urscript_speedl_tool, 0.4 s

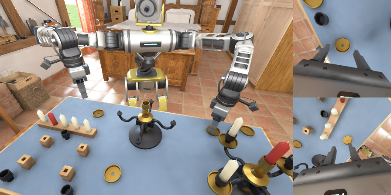R -257 316 467, 1 100 0, -54 0 84, 38. L 300 431 405, 0 100 0, -66 0 -76, 76. Base. Camera 488, 1 59 81, 100 -1 0

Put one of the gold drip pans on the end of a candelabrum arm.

speedl(in_tool([0.022, 0.069, 0.017, 0.01, 0.01, -0.13]), a=5) # right
rq_move(167) # right
speedl(in_tool([0.001, 0.001, 0.000, 0.00, 0.00, 0.00]), a=5) # left
rq_move(79) # left
set_base([0.000, 0.000, 0.000])
